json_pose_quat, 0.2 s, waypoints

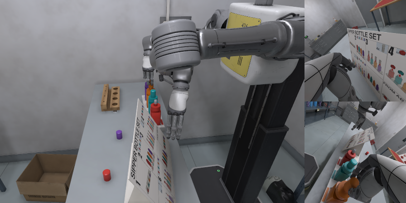R 440 -305 202, 0 0 -100, 26 97 0, 21, tips 15 30 134, 26 68 135, 7 66 136, -11 47 60. L 414 139 209, 0 0 -100, -35 -94 0, 104, tips 9 10 133, 25 -112 135, 6 -113 135, -11 -113 131. Base. Camera 594 745 696, -13 -85 -51, -99 15 1
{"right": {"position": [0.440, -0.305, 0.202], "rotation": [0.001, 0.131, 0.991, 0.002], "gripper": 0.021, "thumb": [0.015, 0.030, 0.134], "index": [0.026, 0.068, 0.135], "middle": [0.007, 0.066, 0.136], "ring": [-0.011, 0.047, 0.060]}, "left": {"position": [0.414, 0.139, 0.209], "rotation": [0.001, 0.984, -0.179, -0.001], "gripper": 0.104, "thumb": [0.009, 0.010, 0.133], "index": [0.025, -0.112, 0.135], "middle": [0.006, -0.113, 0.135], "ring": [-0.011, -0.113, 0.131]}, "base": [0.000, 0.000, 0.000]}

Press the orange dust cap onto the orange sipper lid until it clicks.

{"right": {"position": [0.439, -0.305, 0.189], "gripper": 0.006, "thumb": [0.017, 0.060, 0.123], "index": [0.023, 0.054, 0.130], "middle": [0.006, 0.051, 0.129], "ring": [-0.011, 0.046, 0.061]}}
